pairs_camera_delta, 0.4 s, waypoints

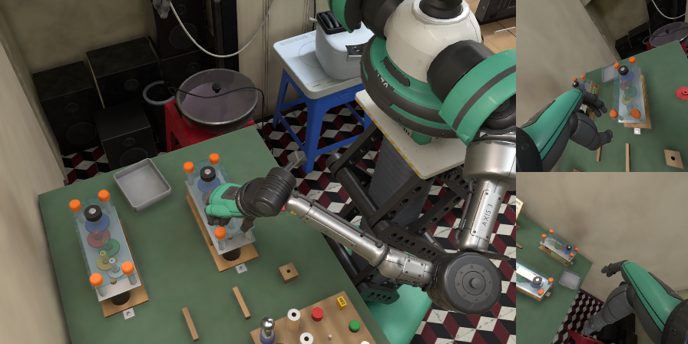R -140 -345 1063, 1 64 77, -92 31 -25, 96, tips 15 -12 123, 24 105 124, 6 106 125, -10 40 67, -21 39 60. L -47 98 1038, 1 63 78, 81 45 -37, 34, tips 15 -22 124, 24 -71 125, 6 -71 125, -10 -41 66, -21 -39 60. Base. Camera 1085, 0 -63 -77

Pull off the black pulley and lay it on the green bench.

R: position x=-30 y=+17 z=+84 rotation rx=-4.7 ry=+8.6 rz=+1.1 thumb thumb_x=+0 thumb_y=+0 thumb_z=+0 index index_x=+0 index_y=+0 index_z=+0 middle middle_x=-1 middle_y=+0 middle_z=+0 ring ring_x=+0 ring_y=+0 ring_z=+0 little little_x=+0 little_y=+0 little_z=+0 | L: position x=+0 y=+0 z=+0 grip=+1 thumb thumb_x=+0 thumb_y=+0 thumb_z=+0 index index_x=+0 index_y=+0 index_z=+0 middle middle_x=+1 middle_y=+0 middle_z=+0 ring ring_x=+0 ring_y=+0 ring_z=+0 little little_x=+0 little_y=+0 little_z=-1 | base forward=+0 left=+0 turn_left=+0.0
